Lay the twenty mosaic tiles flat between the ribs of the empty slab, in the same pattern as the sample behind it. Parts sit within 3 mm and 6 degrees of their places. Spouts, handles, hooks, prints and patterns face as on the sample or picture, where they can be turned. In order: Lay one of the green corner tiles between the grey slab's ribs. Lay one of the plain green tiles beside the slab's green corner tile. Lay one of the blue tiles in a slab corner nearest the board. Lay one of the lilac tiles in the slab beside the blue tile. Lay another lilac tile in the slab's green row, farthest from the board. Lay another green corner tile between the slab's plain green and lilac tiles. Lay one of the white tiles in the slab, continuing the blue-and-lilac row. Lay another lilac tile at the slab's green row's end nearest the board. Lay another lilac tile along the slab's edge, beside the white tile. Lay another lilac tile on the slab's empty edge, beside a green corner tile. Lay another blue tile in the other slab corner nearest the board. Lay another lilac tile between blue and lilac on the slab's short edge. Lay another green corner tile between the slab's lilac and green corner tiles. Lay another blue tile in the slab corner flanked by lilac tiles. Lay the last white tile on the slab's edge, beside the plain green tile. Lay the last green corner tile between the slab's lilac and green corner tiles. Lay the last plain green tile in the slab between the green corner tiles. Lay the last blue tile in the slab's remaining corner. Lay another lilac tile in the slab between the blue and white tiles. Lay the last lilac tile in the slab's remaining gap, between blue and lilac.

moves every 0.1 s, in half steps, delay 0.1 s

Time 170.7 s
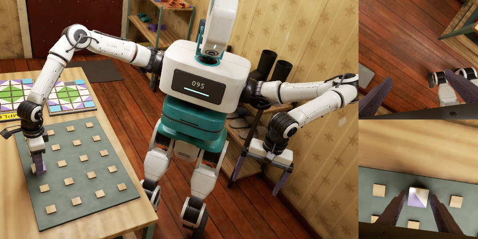C537 R411736454500600500448500585060e434623510 L604691426500600500404500530128e664607468

R500500500500500500460
R500500500500500500460
R500500500500500500460
R500500500500500500490
R500500500500500500490
R500498500500500500490
R499486504
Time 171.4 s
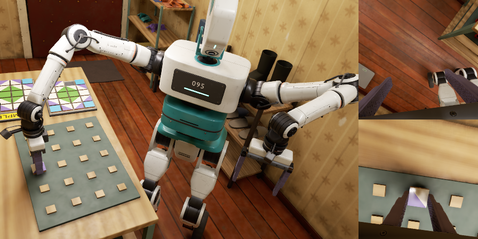C537 R411736454500600500448500585045e434623510 L604691426500600500404500530128e664607468

R499474512500496500500
R497468534500490500500
R493468560500484500500
R488474586500476500500
R488482602502472500500
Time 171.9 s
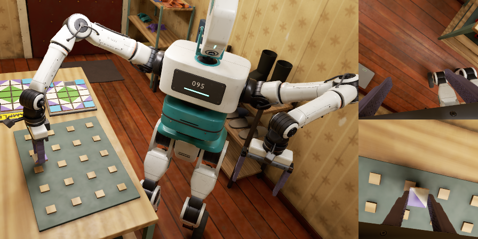C537 R410729464500600499440501580045e432618519 L604691426500600500405500530128e664607468

R489490609502470500500
R488496611502470499500
R488500611502470499500
R488500612502468500500
R488500612502468500500
